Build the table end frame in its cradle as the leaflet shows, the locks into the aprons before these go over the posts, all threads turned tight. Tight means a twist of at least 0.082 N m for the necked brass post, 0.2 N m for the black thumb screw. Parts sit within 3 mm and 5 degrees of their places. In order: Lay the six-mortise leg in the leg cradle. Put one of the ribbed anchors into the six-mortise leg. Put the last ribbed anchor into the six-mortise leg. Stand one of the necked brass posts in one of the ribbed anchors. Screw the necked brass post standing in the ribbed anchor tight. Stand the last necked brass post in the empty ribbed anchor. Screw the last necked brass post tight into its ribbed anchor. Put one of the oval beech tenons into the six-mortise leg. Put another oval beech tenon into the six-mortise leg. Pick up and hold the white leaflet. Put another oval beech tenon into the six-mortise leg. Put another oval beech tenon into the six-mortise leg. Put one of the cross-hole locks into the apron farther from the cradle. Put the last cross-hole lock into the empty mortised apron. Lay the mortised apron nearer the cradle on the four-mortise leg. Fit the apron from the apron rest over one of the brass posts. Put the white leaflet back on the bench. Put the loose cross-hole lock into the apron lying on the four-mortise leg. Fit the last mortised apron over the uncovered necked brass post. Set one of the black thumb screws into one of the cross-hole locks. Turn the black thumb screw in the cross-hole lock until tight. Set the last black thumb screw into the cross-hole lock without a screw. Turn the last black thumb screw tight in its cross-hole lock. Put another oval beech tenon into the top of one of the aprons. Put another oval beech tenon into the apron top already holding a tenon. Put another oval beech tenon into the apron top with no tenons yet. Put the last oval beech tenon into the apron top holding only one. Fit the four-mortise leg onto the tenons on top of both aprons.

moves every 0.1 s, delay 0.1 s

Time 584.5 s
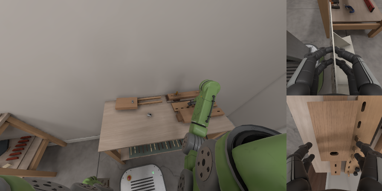C548 R600648347516599503483500599115t519435647i518565647m482565647r482435646e561616280 L421756200510571430401502488000t518503645i518491645m482491645r482504645e455647234

hold
hold
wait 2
R501500500
hold
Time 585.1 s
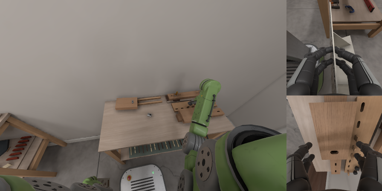C548 R600647347516599502483500599115t519435647i518565647m482565647r482435646e561615280 L420756200510571430401502488000t518503645i518491645m482491645r482504645e455647234

hold
hold
R495496501499491495500t500506500i500494500m500495500r500506500
R487493505499481489500t500511500i500489500m500489500r500512500
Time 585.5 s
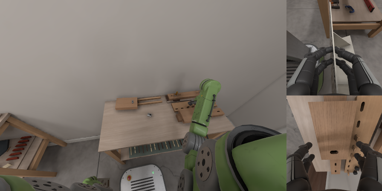C548 R600647347517599502483500598115t519435647i518565647m482565647r482435646e561615280 L420756200510571430401502488000t518503645i518491645m482491645r482504645e455647234

R471494510500472485500t500511500i500488500m500488500r500513500
R456498514501468486500t500508500i500488500m500488500r500513500
R444501514501473494500t500505500i500488500m500488500r500513500
R439502512499481504500t500504500i500488500m500488500r500513500
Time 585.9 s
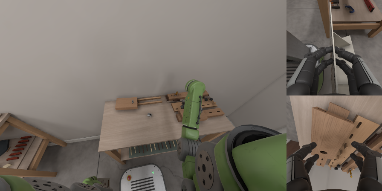C548 R587646352532594513446507584089t519447647i518551647m482552647r482450646e554619276 L421756200510571430401502488000t518503645i518491645m482491645r482504645e455647234

R437502509498488512500t500505500i500488500m500488500r500512500
R436503507497491514500t500507500i500488500m500488500r500512500
R435503504497488511500t500509500i500488500m500488500r500512500e490494503 Le501501500
R435505502498483506500t500510500i500489500m500489500r500506500e488499499
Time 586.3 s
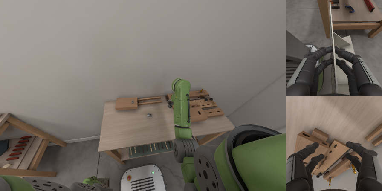C548 R560647356517597514431501573068t519454647i518537647m482537647r482464646e549618276 L420756200510571430401502488000t518503645i518491645m482491645r482504645e455647234

R434507500501476502500t500510500i500495500m500495500r500505500e487504495
R434509498502473499500t500512500i500496500m500496500r500503500
R436509496500474499500t500501500r500502500
R441508495497478501500t500507499i500485497m500485497r500514497
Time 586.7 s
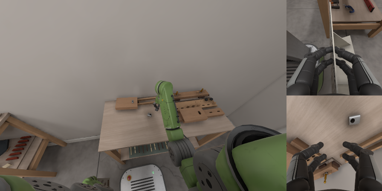C548 R533650356511597519411501546047t519467647i518530647m482530647r482470646e544618275 L421756200510571430401502488000t518503645i518491645m482491645r482504645e456647234

R455510495495487504500t500503500i500499500m500499500r500501500
R472512495494495505500t500505500
R487508497t500503500m500506501
R496502498498500502500
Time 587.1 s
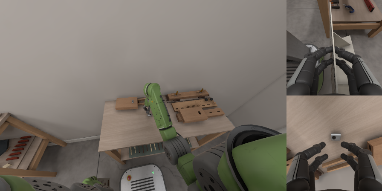C548 R516654353505599514405501531040t519471647i518526646m482526646r482474646e540619277 L421756200510571430401502488000t518503645i518491645m482491645r482504645e456647234

hold
hold
hold
hold
R502500499
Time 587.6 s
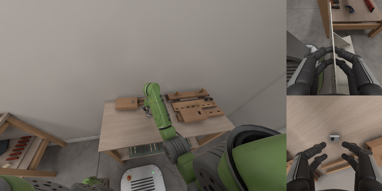C548 R516654353504599513405500531040t519472646i518528647m482528647r482472646e539619278 L421756200510571430401502488000t518503645i518491645m482491645r482504645e456647234

hold
hold
hold
R501504501500502500500
R500509501500503500500
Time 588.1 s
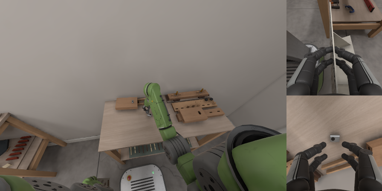C548 R516654353504599513405500531040t519472646i518528647m482528647r482472646e539619278 L421756200510571430401502488000t518503645i518491645m482491645r482504645e456647234

R500515501500504500500
R500518501501504500500
R501519501
R501518499
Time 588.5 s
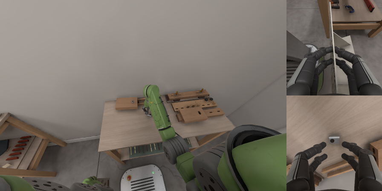C548 R516660354505599513407500536040t519472646i518528647m482528647r482472646e539622278 L421756200510571430401502488000t518503645i518491645m482491645r482504645e456647234

R501514499
R501510499
hold
hold
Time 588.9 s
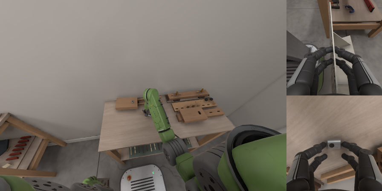C548 R516666354505599513407500536040t519472646i518528647m482528647r482472646e540625277 L421756200510571430401502488000t518503645i518491645m482491645r482504645e456647234

hold
Rt500502500i500497500m500497500r500502500
Rt500504500i500495500m500495500r500505500
Rt500504500i500495500
Rt500504500i500495500m500495500r500505500
Rt500501500m500497500r500502500
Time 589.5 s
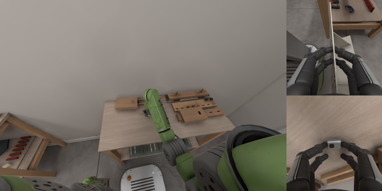C548 R516667354505599513407500536033t519475646i518524647m482524647r482476646e540625277 L421756200510571430401502488000t518503645i518491645m482491645r482504645e456647234

Rt500507498i500488496m500489497r500510497
Rt500514495i500479492m500481493r500519493
Rt500517494i500476490m500479491r500522491
Rm500486494r500514494
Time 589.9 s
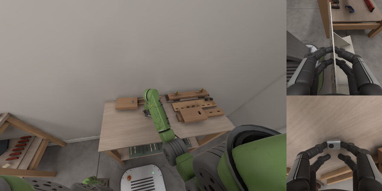C548 R516667354505599513407500536029t519477646i518521646m482514644r482485644e540625277 L421756200510571430401502488000t518503645i518491645m482491645r482504645e456647234

R500497499i500478492m500494498r500506498
R500495499t500514496i500482494m500498500r500502500
R501493499t500512497i500485496m500501501r500499501
R501491499t500510498i500487497m500503502r500497502
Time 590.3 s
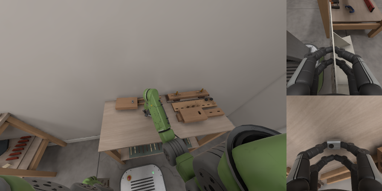C548 R516666354505599513407500536028t519477646i518521646m482506641r482493641e540625277 L421756200510571430401502488000t518503645i518491645m482491645r482504645e456647234

R501488499t500508498i500490497m500505502r500495502
R500487499t500506499i500491498m500507503r500493503
R500488499t500504498i500493498m500507502r500492502
R500490499t500504499i500495499m500507502r500493502
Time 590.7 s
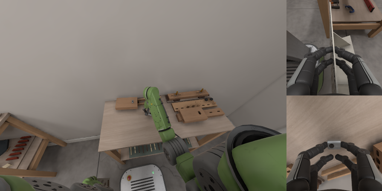C548 R516662354505599513407500536029t519477647i518522647m482511643r482489643e540623277 L421756200510571430401502488000t518503645i518491645m482491645r482504645e456647234

R501488499t500503498i500496499m500505501r500495501
R501487499t500504499i500495499m500503501
R501490499t500506498i500492498m500498500r500502500
Rt500510497i500487496m500493498r500507498
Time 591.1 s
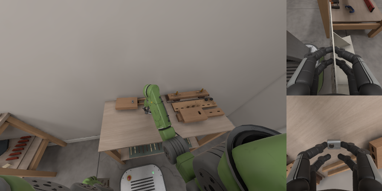C548 R516657354505599513407500536030t519476647i518523647m482517645r482482645e539621278 L421756200510571430401502488000t518503645i518491645m482491645r482504645e456647234

Rt500512496i500484495m500490496r500510497
Rt500511497i500485495m500493497r500507497
R502499500t500508498i500489497m500500499r500501500
R511493503499500500500t500506499i500491498m500505502r500495502
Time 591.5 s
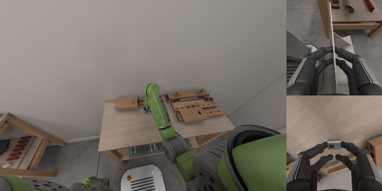C548 R516656354505599513407500536029t519478646i518522647m482509642r482490643e539620278 L421756200510571430401502488000t518503645i518491645m482491645r482504645e456647234

R523487506498499501500t500504499i500493498m500507503r500493503
R539487511498497502500t500504499i500495499m500507503r500493502
R551491515498496502500t500503499i500496499m500505502r500495502
R558494517499495503500m500504501r500496501e517490510
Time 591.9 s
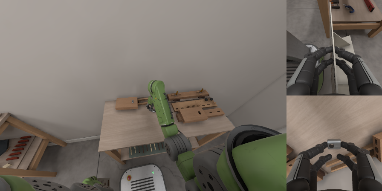C548 R525653357504599511406500534030t519477647i518523647m482515645r482485645e542618281 L421756200510571430401502488000t518503645i518491645m482491645r482504645e456647234

R559495516499495503500i500496499r500497501e519490510
R559494514500494502500e519492511
R558494512501494501500t500505498i500494498m500499499r500501499e519492511 Le500501500
R559493511502495501500t500506498i500492498m500497499r500503499
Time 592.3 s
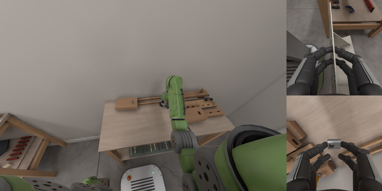C548 R548651364498600509404496527030t519477647i518523647m482519646r482481646e549615285 L421756200510571430401502488000t518503645i518491645m482491645r482504645e455647234

R559492509502495500500i500491498m500496499r500504499
R560492506503495499500t500508498i500488496m500493498r500507498
R559492504503494499500i500487496
R559493502502494498500i500489497m500497499r500503499
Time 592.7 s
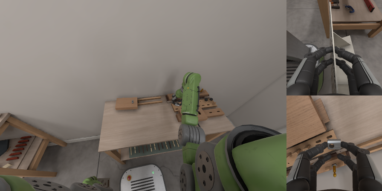C548 R572648368496599512402494519029t519477647i518523647m482515645r482485645e558611290 L421756200510571430401502488000t518503645i518491645m482491645r482504645e455647234

R559494499502494498500t500506498i500492497m500502500r500498500
R559496496502493497500t500505498i500494498m500504501r500496501
R559497494502492497500t500504499i500495499m500505502r500495502
R559500491501491497500r500496501
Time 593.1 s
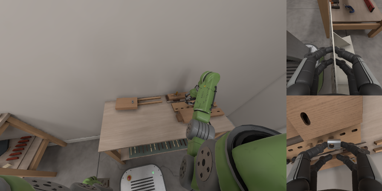C548 R597646369497599514401495510029t519477647i518523647m482513644r482486644e568608293 L420756200510571430401502488000t518503645i518491645m482491645r482504645e455647234

R558502489501490497500t500507498i500490497m500498499r500502499
R558504487502489497500m500497499e526492500
R557505485502488497500i500490497r500503499e527492498
R555508483503487497500t500506498i500491498m500499500r500501500e527494497
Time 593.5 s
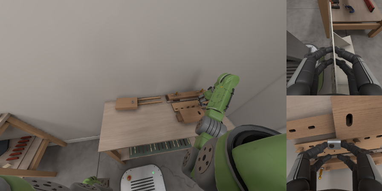C548 R621647365497599515400498495029t519477647i518523647m482514644r482485644e579604295 L420756200510571430401501488000t518503645i518491645m482491645r482504645e455647234

R551511484503487497500m500501500r500499500e526497496 Lt501474483i499537474m499537473r499469480
R537514487503490498500i500492498e520500496
R522515492502494499500t500505499m500502501r500498501e512503497
R509510496502497499500e504504497
